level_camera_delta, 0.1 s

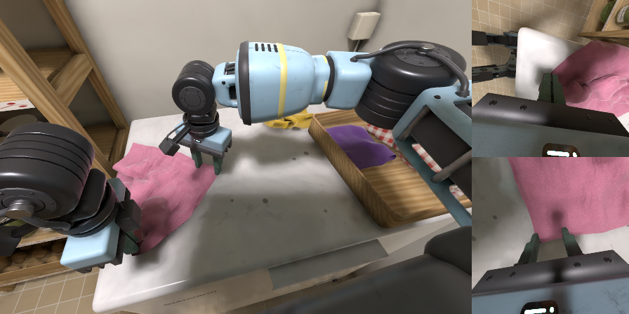R -69 372 306, -1 100 0, -92 -1 40, 44. L -185 353 111, 0 100 -1, -25 1 97, 2. Base. Camera 391, 0 74 67, 100 0 0

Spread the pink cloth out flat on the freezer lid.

R500501500 L500500500500500500498 B500500500
